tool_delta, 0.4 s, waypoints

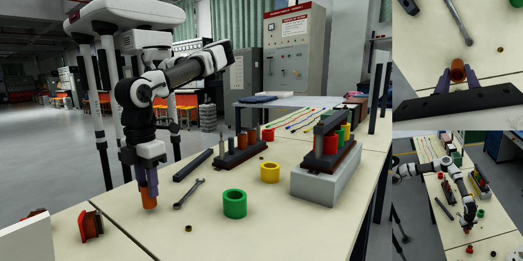R -131 254 476, 0 100 0, 72 0 -69, 34. Base. Camera 312, -2 25 97, 100 7 0

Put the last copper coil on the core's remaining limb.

R649494427500500500466 B500500500
